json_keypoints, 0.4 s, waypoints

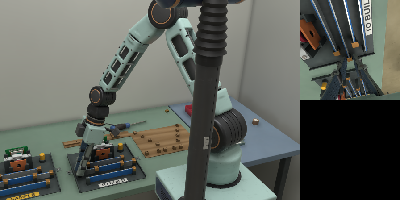R 354 339 43, 0 32 -95, -100 0 0, 22. Base. Camera -694 529 803, 83 -36 -43, -38 -92 3
{"arm": {"points": [354.0, 300.9, 156.4, 375.1, 338.9, 42.6, 333.3, 339.0, 42.6]}, "base": [0.0, 0.0, 0.000]}

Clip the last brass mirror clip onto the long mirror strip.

{"arm": {"points": [357.3, 296.9, 177.2, 378.4, 333.9, 63.1, 336.8, 334.4, 63.2]}, "base": [0.1, 0.0, 0.000]}
